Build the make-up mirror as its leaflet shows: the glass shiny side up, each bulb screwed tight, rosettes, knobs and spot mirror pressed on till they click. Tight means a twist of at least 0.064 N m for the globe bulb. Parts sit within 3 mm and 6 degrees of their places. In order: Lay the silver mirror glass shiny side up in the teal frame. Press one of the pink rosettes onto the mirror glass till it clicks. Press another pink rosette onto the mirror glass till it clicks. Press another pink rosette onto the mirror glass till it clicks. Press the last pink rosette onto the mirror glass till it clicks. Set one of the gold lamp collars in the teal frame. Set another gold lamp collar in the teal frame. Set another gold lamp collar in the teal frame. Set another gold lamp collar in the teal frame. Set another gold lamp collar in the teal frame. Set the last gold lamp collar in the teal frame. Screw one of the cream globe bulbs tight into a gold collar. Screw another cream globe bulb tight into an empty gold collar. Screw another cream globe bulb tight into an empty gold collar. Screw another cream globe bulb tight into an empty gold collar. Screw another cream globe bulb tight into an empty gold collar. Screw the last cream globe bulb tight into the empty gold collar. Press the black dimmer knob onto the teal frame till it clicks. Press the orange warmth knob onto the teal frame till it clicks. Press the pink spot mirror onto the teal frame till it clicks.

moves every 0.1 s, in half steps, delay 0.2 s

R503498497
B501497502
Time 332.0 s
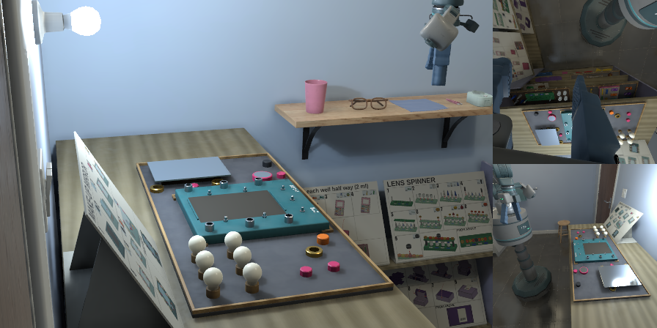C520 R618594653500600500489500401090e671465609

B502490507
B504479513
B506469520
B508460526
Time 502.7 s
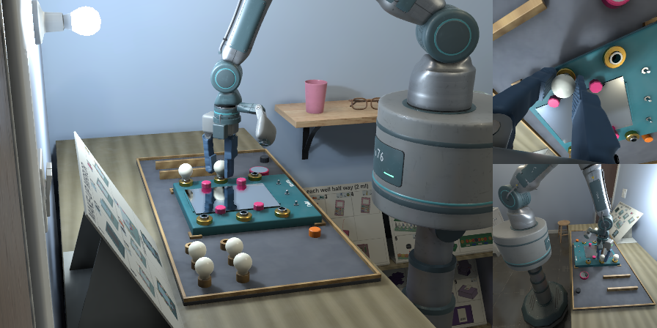C520 R489654651501600500590499456032e533505649

R492498491500580500500
R489498491499598502500
R488498493500606503500
R485498496500608503500
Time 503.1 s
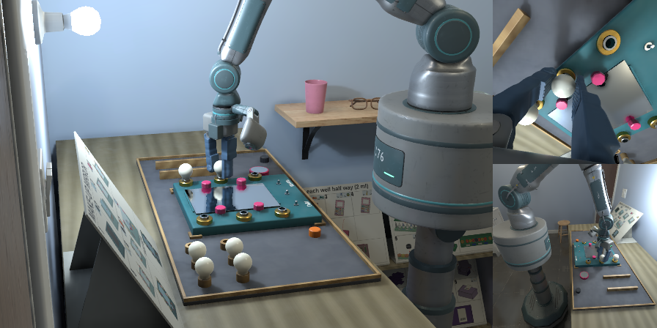C520 R488654650501600500567499426032e532505648

R486498499499608502500
R485498503499608502500
R486498507502606501500
R488498508502606501500
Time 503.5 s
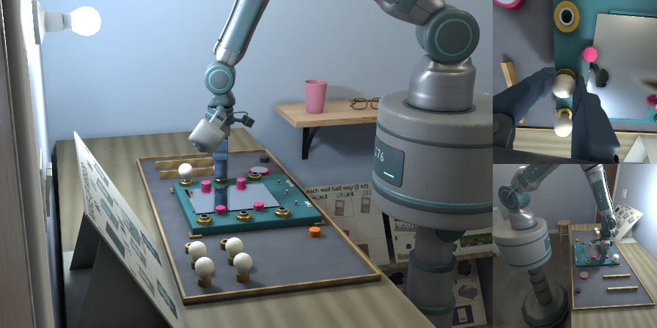C520 R485654648501600500492500400032e531507647

R490498512500606503500
R493498515502606501500
R496498517502606501500
R499498517502606501500
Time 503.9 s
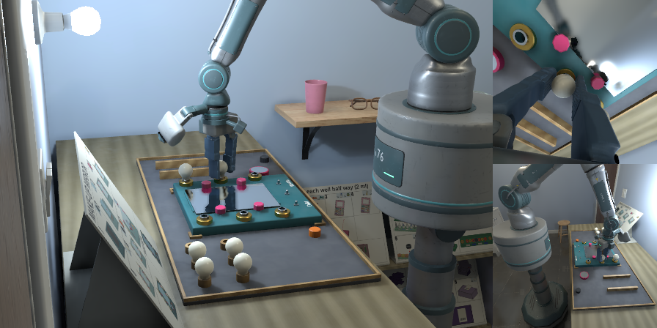C520 R482654650501600499422500437032e531508648

R503498518502606501500
R506498518503606500500
R510498516503606500500
R511498515502602501500
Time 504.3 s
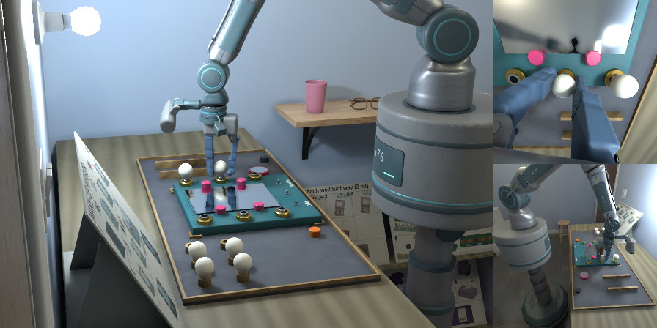C520 R481654653500600499401501513032e531508651

R511498509500578500500
R509498505501550498500
R506498502501524498500
hold
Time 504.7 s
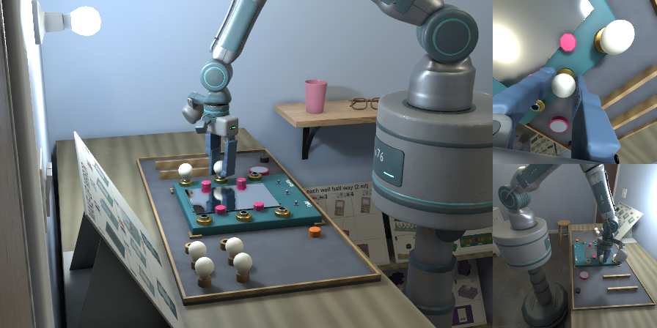C520 R482654656500600499434501575033e531508652

hold
R501498498500502500514
hold
hold
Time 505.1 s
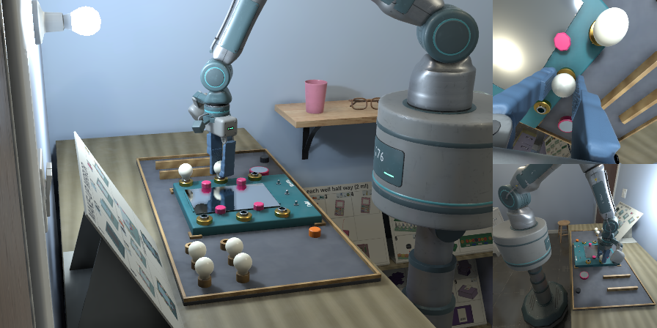C520 R483654656501600500442501581032e531508652

hold
R503496500
R502494501
R499492504
R499484504
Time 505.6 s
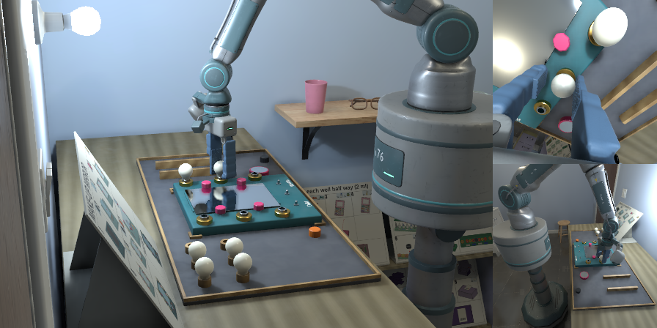C520 R483654656501600500443501582046e531508652

R502470501
R503450497502498501500
R503438490502494501500
R507440469500480500500
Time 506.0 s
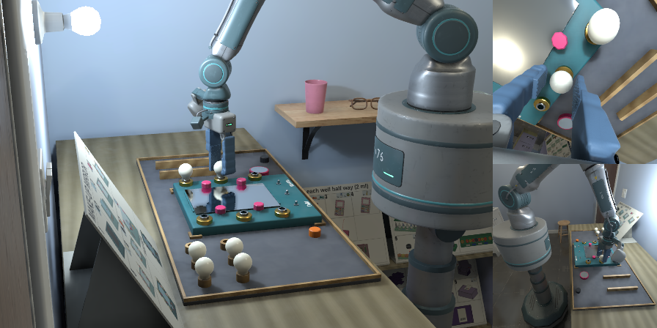C520 R482651657501600500443501582046e532506653

R508450447500464500500
R511466424500448500500
R515478406500436500500
R515484401500430500500
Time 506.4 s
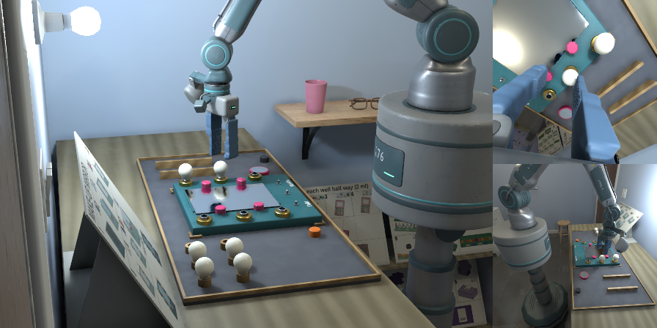C520 R483639651500600500431500572046e538497648

R514486398500430500500
R514488398500430500500
R516490399498430499500
R516492399498430499500
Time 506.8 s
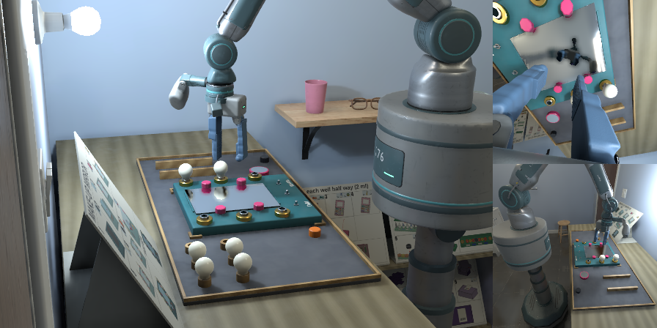C520 R485636630500600501404500529046e541494636

R514494398497428500500
R514496398497428500500
R514498398500430500500
R516500399500430500500
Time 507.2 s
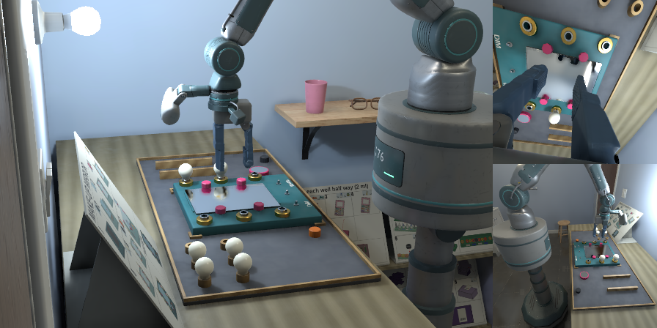C520 R488635608500600501403500475046e544494624

R516502399498430499500
R515506401497430500500
R513508399497430500500
R515508401498430499500
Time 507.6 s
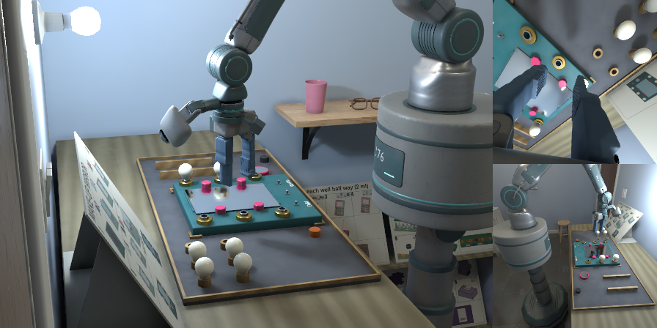C520 R491635586500600502430501429046e546497611

R513510402498430499500
R514516408497434500500
R512522416497440500500
R508530440498456499500
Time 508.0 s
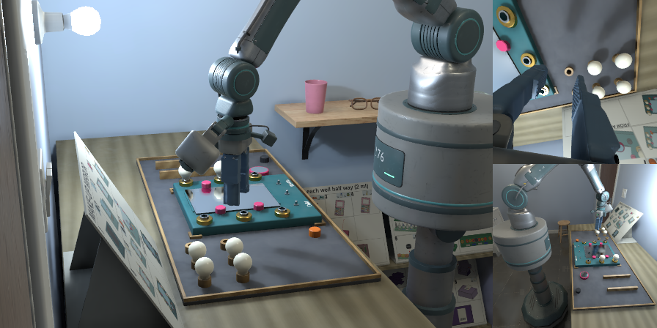C520 R494637564500600501477501403046e548503599

R507538464498472499500
R504534485497488500500
R503524497
R500510503
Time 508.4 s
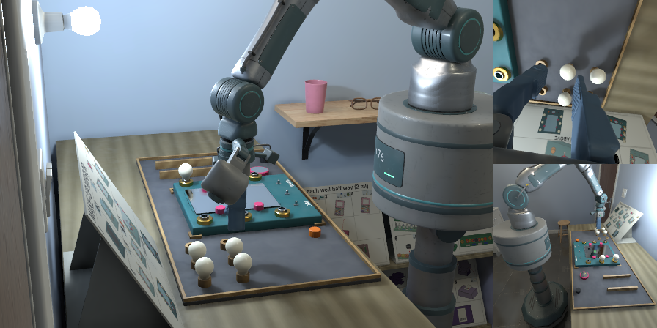C520 R496644549500600501512501401046e548511590

hold
hold
hold
hold
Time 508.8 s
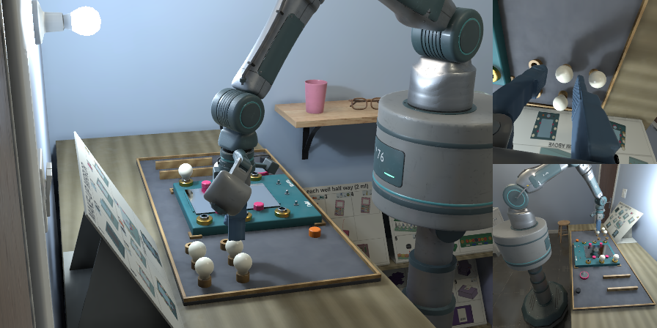C520 R496648549500600500513500401046e547514589

R502498504
R501498506
R501496506
hold
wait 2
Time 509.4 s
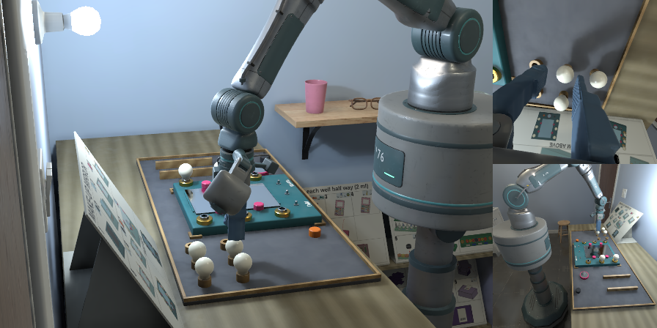C520 R496648549500600500512500401046e547514589

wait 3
R502508504
R502520504
R500532503
R500540503500500500500
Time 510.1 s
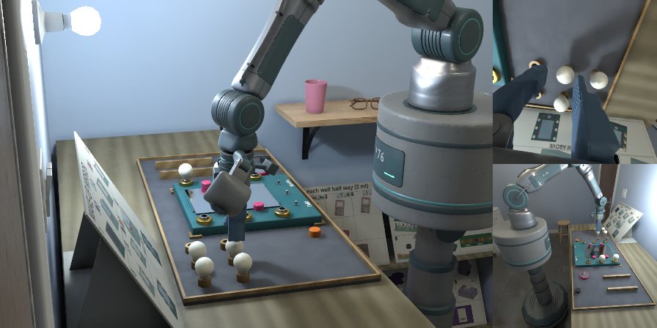C520 R496650549500600500512500401046e547514589

R500538503
R500526503
R502514504
R502504504500500500483
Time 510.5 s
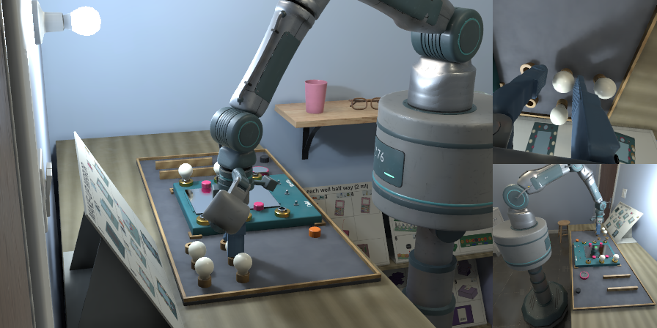C520 R495658549501600501512500401046e544520587

hold
hold
hold
R502496504
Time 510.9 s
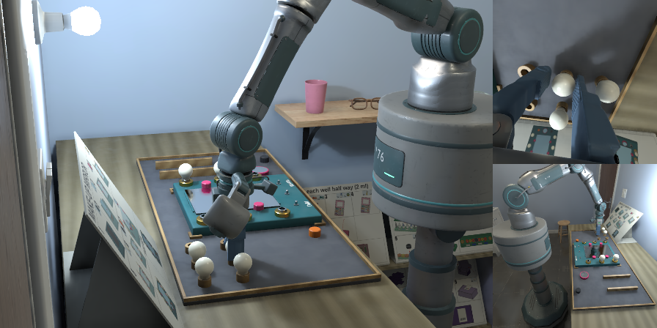C520 R496660550501600501512501401033e544522587

R502484504
R502466504
R503448513500494500500
R504440527500484500500
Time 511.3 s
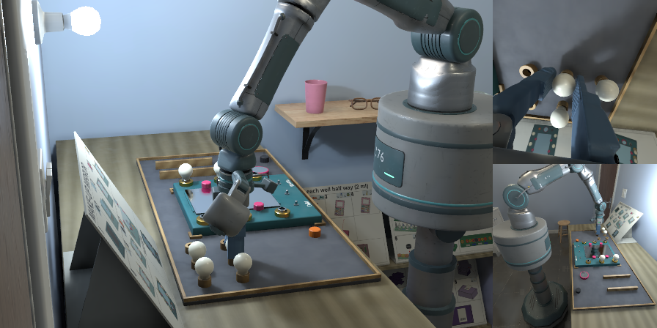C520 R496658550501600501512501401033e544521587

R505446551500466500500
R509460574500452500500
R512472593501442498500
R512480601501436498500
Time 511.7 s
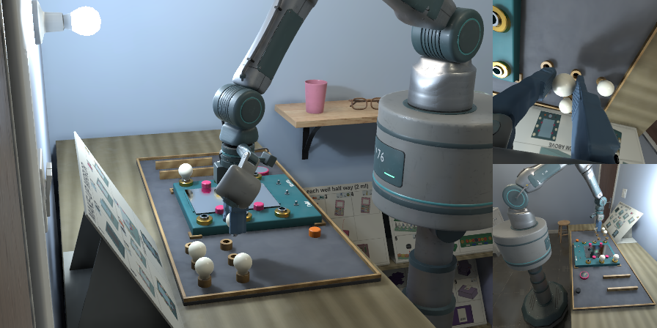C520 R496647558500600500531500405033e546511592

R513486604501432498500
R513488604501432498500
R514488605503432500500
R514490605503432500500
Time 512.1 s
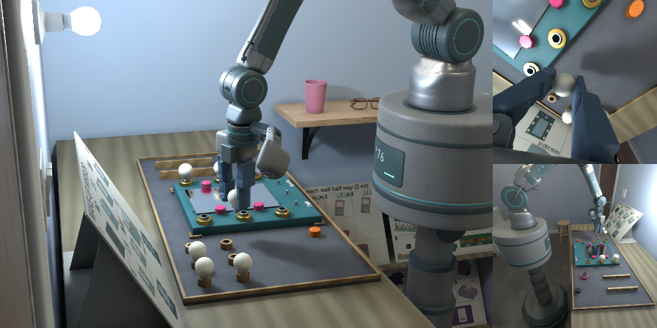C520 R499643579500600500572500431033e546501604

R514492605501432498500
R511496605501432498500
R511498605502432501500
R514498605502430501500
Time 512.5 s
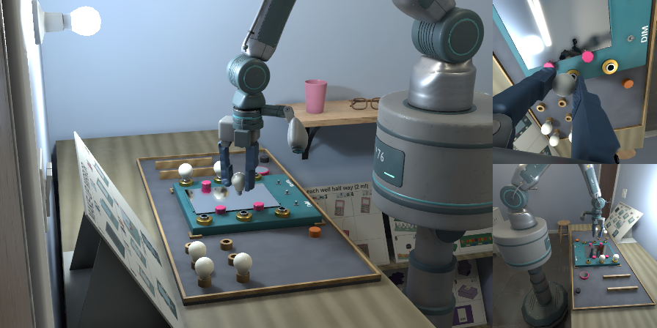C520 R501642601501600500597499476033e546495616

R516500604503430500500
R514504602503432500500
R513506604503432500500
R513506604503432500500
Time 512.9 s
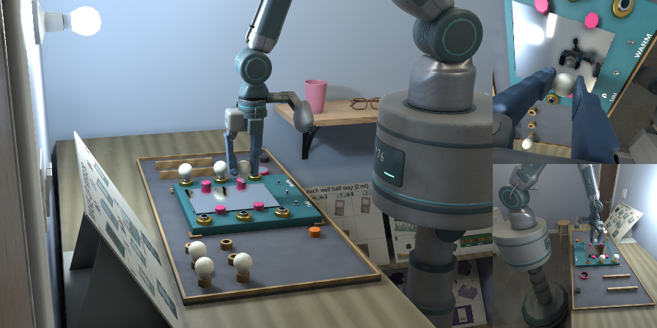C520 R504642624500600499596500528033e544492630

R513508604503432500500
R512510601503434500500
R513514594503438500500
R511514581503446500500
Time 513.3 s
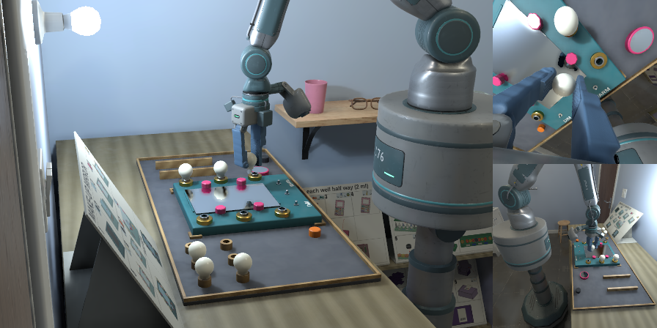C520 R507644647501600499569500572033e543492644

R508512556502462501500
R504508532502478501500
R503504513502490501500
hold
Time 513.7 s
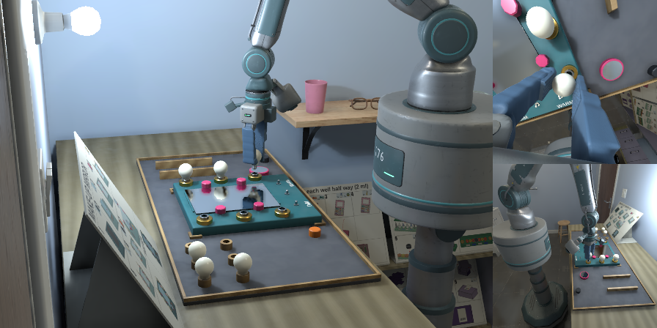C520 R509647662501600499541500591033e542494656

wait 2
R503496500
hold
R503496497
hold
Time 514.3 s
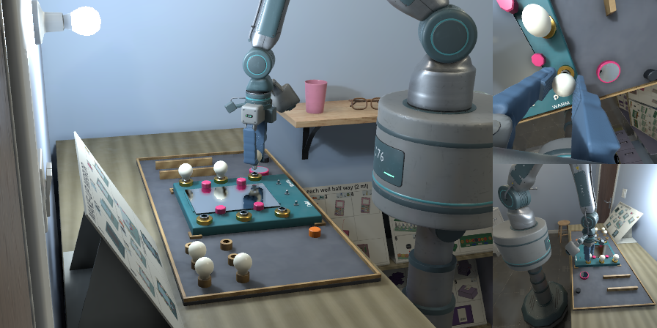C520 R509648663500600500538500592033e542494657

R503498497
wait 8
R503498497
hold
hold
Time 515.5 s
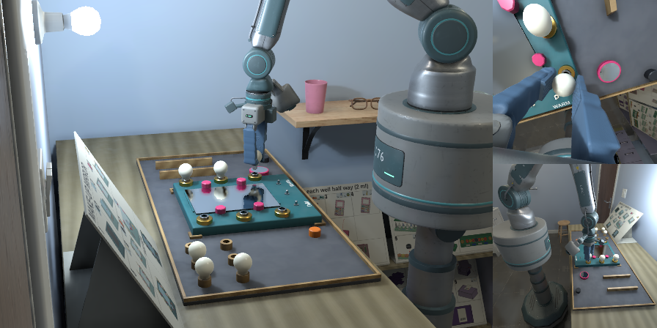C520 R509648663500600500538500592033e542494657

hold
R503500500
R504504498
R503508497
R504510495500498500500
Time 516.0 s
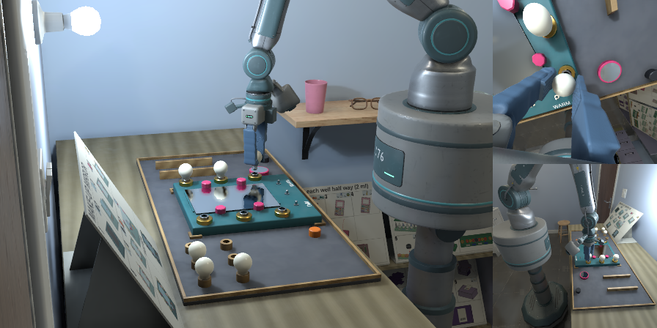C520 R509648662500600500538500592033e541494657

R503508497
R501508498
R501508498
R501510498
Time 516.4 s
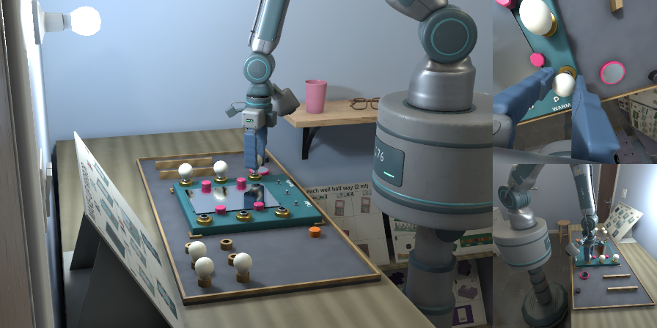C520 R509651662501600500538500593033e540496657

R501506498
R501498498
hold
hold
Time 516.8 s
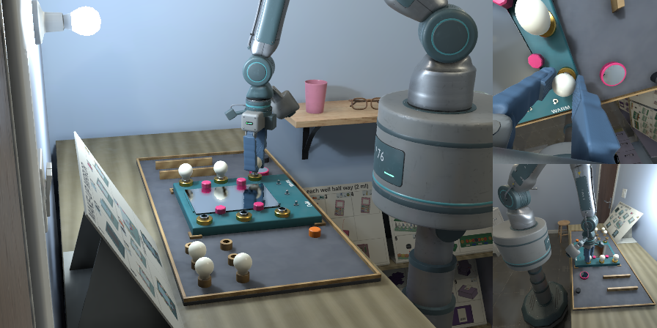C520 R509652662501600500537500593033e539498657

hold
R503498497
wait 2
R505498497500522500500
R509500495500550500500
R512500492500578500500
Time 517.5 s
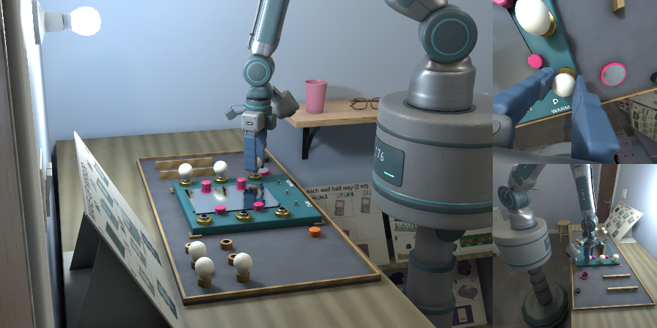C520 R509652662501600500537500593033e539498657

R513500487500600500500
R511500486498610499500
R508500484497612500500
R504500483497614500500
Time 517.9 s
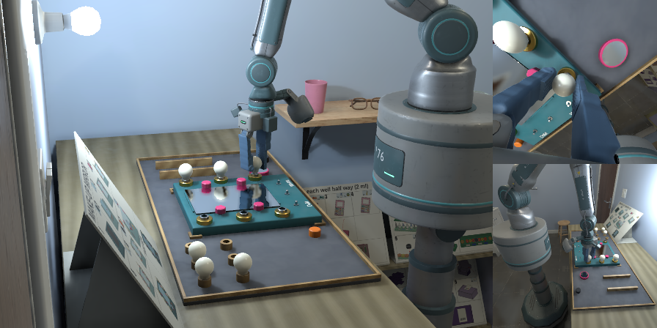C520 R510652661500600501581500559033e539497656

R501500483497614500500
R498500483499614502500
R494500485499614502500
R490500487499614502500
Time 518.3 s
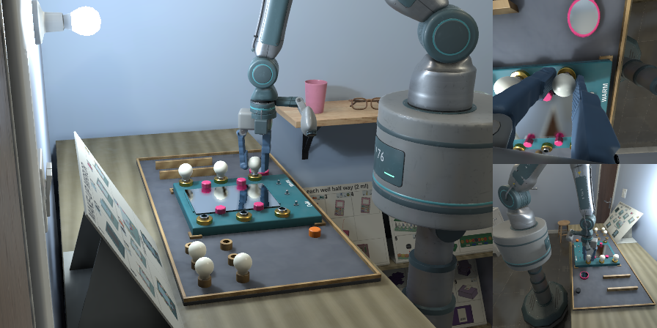C520 R511652657501600500598500478033e539497654

R489500488499614502500
R488500493499614502500
R487500497499614502500
R487500500500614503500
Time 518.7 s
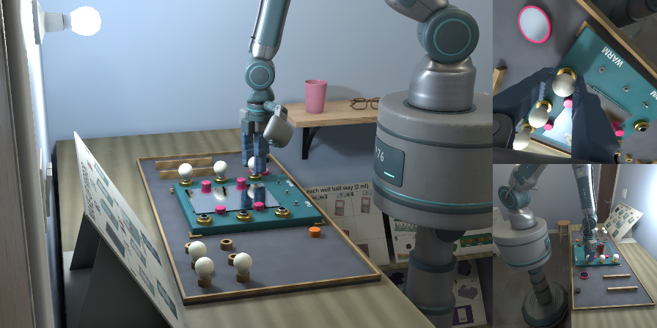C520 R509653654501600501547500412033e538498652

R486500504500614503500
R488500508500614503500
R490500510500616503500
R493500512502614501500
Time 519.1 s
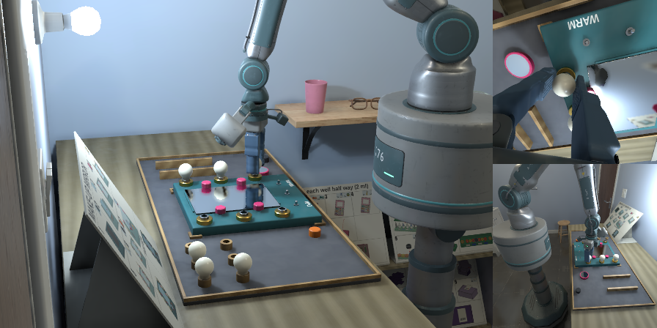C520 R506653654501600500463500407032e537499652

R496500515502614501500
R500500516502614501500
R503500518502614501500
R507500516503614500500
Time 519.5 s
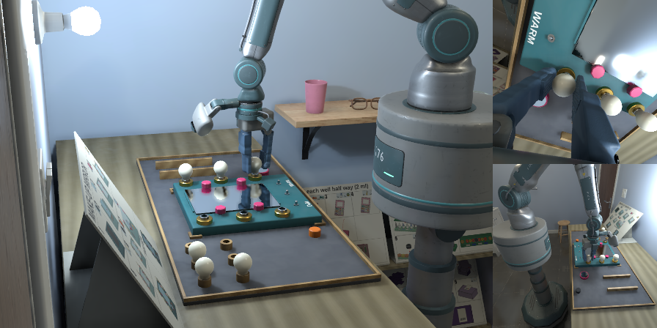C520 R503653657501600499405500468032e537499653

R510500516501614498500
R514500514501614498500
R517500511501614498500
R516500508501600498500
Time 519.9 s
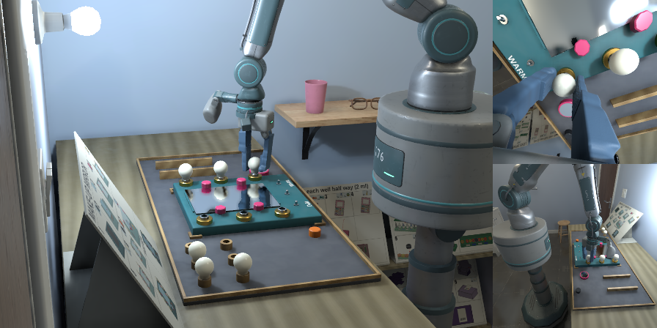C520 R503653660500600499414500551032e537499656

R515500504501580498512
R512500502501550498500
hold
hold
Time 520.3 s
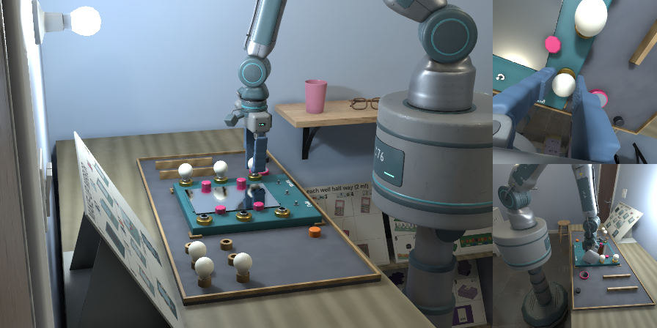C520 R506653662500600500472500596034e538499657

hold
R500498500500492500500
R496498505500480500500
R492496504500452500500
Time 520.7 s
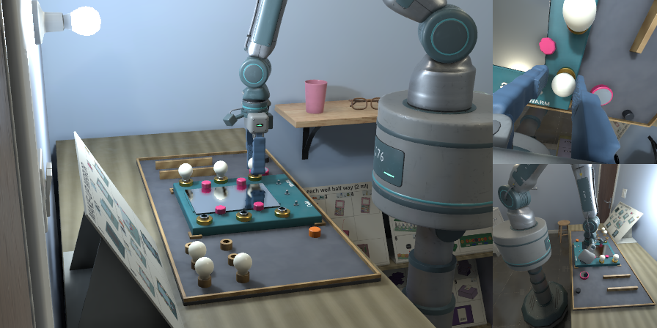C520 R506653662500600500480500598045e538499657

R487496497500418500500
R488498490500400500500
R489498485500396500500
R492498481500394500500
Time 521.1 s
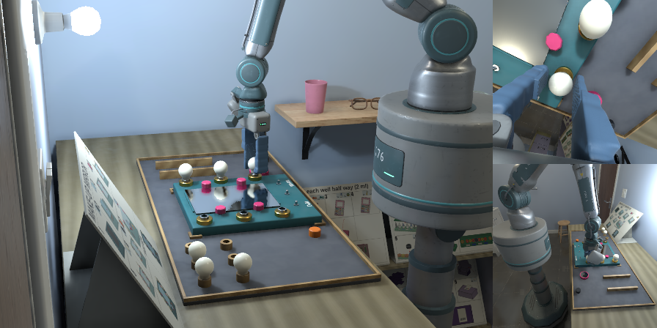C520 R504653663501600500446500584045e537500658

R495498481499394502500
R499498479499396502500
R502496478500396500500
R507496479500396500500
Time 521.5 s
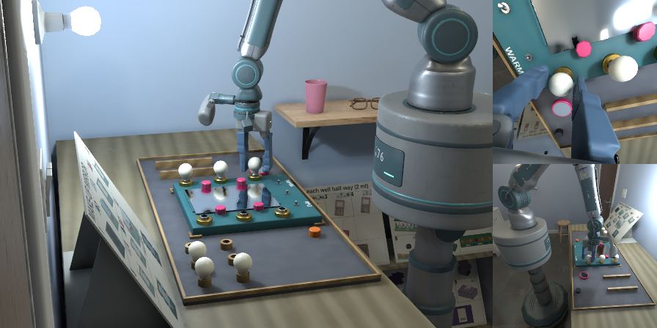C520 R502653659501600500402501520045e536500655

R511498480499396502500
R515498481499396502500
R517498486500396500500
R519496490500396500500
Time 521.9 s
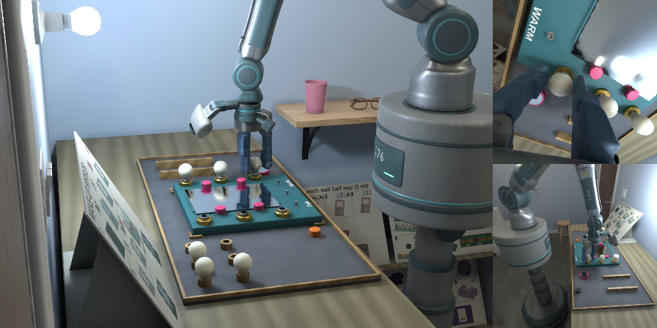C520 R503653655501600500417501444045e536500652

R520496491500396500500
R522498495500396500500
R523498501498396499500
R522498505498396499500
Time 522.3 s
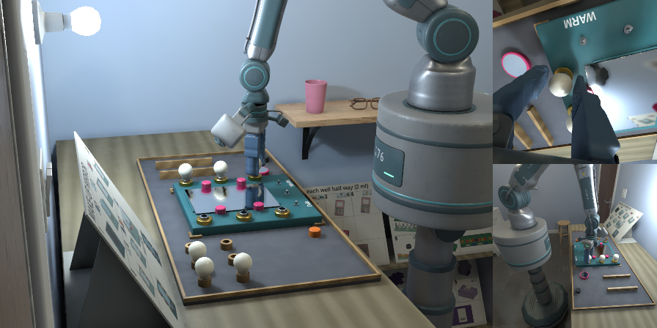C520 R506653653500600500482500402045e537499650

R519498508500396500500
R517498511500402500500
R513498513501412498485
R505498509501440498500
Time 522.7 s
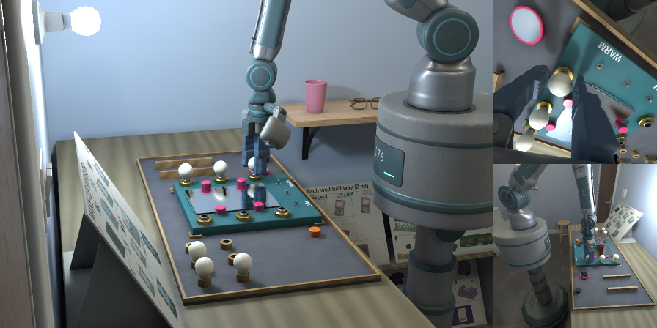C520 R510653654500600500558500418045e538498651

R499498504500476500500
R497496503500496500500
hold
hold
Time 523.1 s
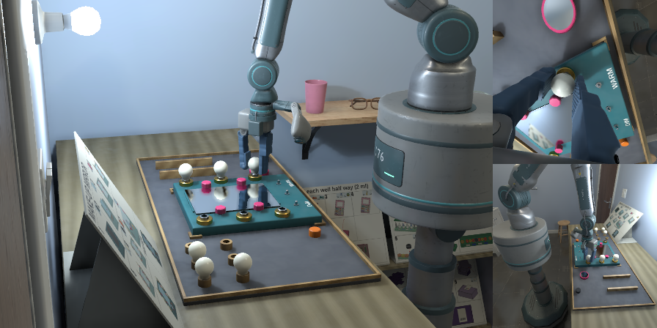C520 R511653656500600500588499452032e538498653

R500496497500528500500
R498496493500556500500
R494496492500580500500
R492496491500598500500
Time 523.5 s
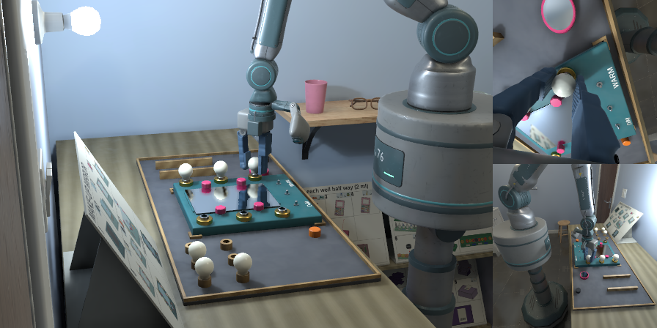C520 R511653656501600500584499445032e538498653

R489496494502606501500
R488496495500604503500
R488496498499604502500
R489496501499604502500
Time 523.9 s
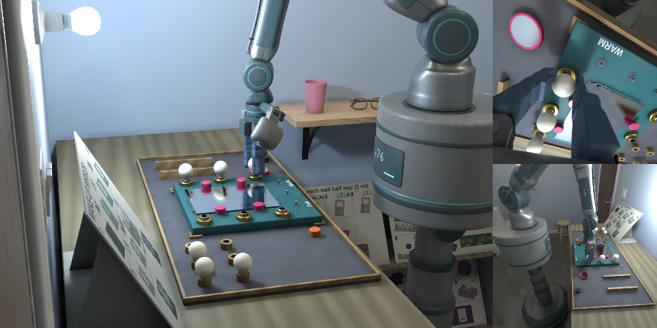C520 R508653654501600501530500405032e537498651

R491496505500604503500
R491498508500604503500
R494498511502606501500
R495498512502606501500
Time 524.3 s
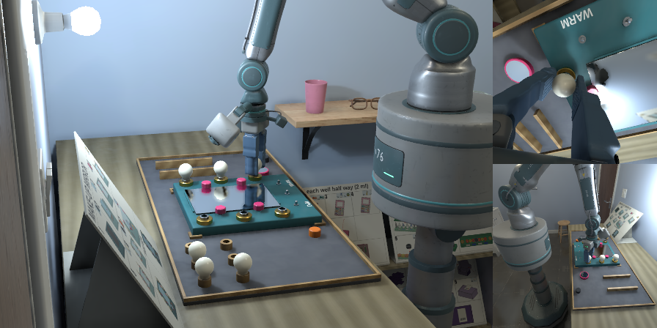C520 R505653654501600500453500412032e537499652

R498498512500604500500
R501498514500604500500
R504498514502604501500
R507498514503604500500
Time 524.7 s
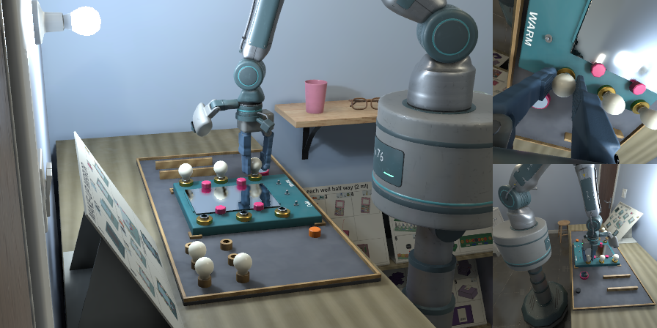C520 R503654657501600499404501472032e536500654

R510498513501604498500
R511498512501600498500
R512498507503586500500
R511496506501566498513
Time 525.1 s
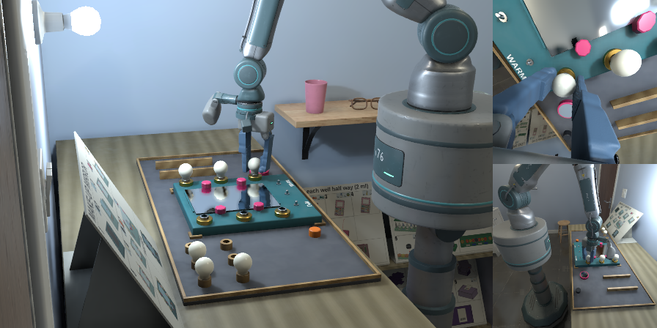C520 R503654660500600499413501549032e537500656

R509496502501536498500
hold
R504498498500500500500
R501498498500498500500
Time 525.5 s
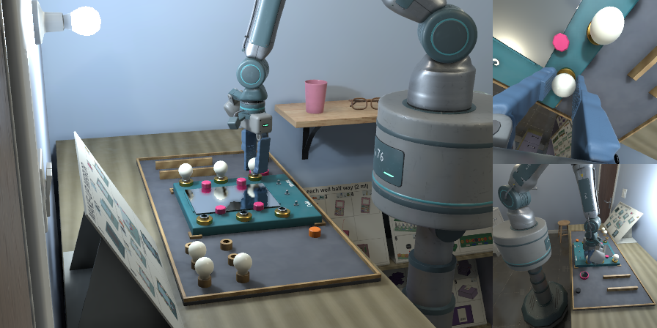C520 R505654662500600500447500585037e537500657

R500498500500488500500
R494498501500472500500
R490496497500440500500
R488496490500410500500
